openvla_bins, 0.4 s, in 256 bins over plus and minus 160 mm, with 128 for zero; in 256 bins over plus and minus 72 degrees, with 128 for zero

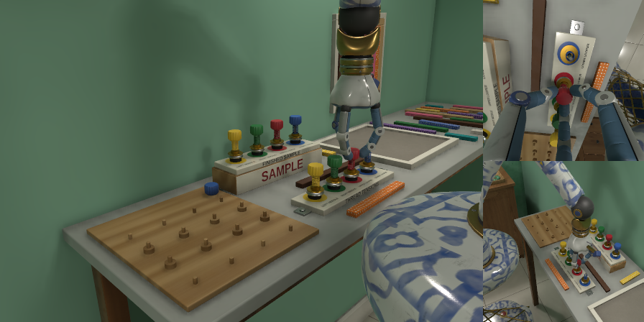R 218 -22 794, 4 95 32, 37 28 -88, 22, tips 0 -18 146, 18 10 147, -15 11 147. Base. Camera 314, -4 -95 -32

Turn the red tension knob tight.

128 128 128 128 136 131 52 128 122 129 135 131 129 121 132 130 128 128 128
